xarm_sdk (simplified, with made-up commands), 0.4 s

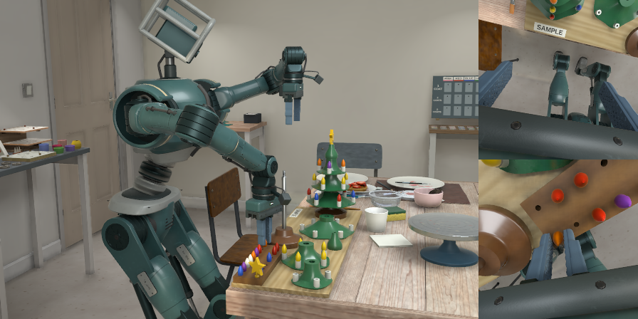R 379 -164 48, 0 0 -100, -34 -94 -1, 16. L 369 219 344, 0 -1 -100, 1 -100 1, 110. Base. Camera 787 -1558 535, -32 93 -18, 95 32 -2
right.set_servo_cartesian([378.9, -164.1, 48.1, -179.7, -0.1, -19.8])
right.set_gripper_position(121)
left.set_servo_cartesian([369.4, 219.3, 344.4, 179.7, 0.2, 0.4])
left.set_gripper_position(850)
base.move(0.0, 0.0, 0.0)

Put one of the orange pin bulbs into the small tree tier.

right.set_servo_cartesian([379.2, -163.9, 42.8, -179.6, -0.2, -19.7])
left.set_servo_cartesian([369.3, 219.1, 345.1, 179.6, 0.3, 0.4])
